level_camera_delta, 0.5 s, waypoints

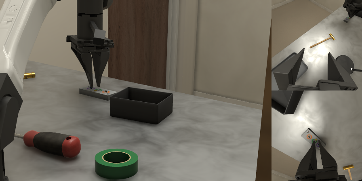R -85 259 958, -2 100 1, -93 -2 -37, 13. L -417 173 1183, 76 65 6, -2 12 -99, 75. Camera 291, 0 28 96, 100 -2 0

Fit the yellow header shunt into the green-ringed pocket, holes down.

R505489508503555500500 L500500500
